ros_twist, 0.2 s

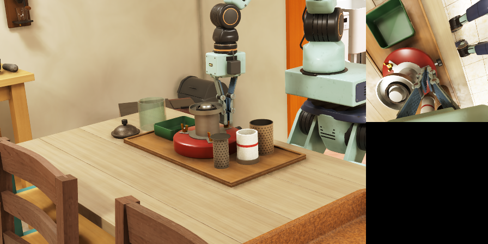R 457 4 81, 6 1 -100, -99 16 -6, 3. Base. Camera 1494 1187 547, -57 -77 -29, -79 61 -7

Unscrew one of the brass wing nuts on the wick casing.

twist: {linear: {x: 0.000, y: 0.001, z: 0.002}, angular: {x: -0.18, y: -0.01, z: 2.06}}
gripper: {position: 0.000}
cmd_vel: {linear: {x: 0.000, y: 0.000}, angular: {z: 0.00}}
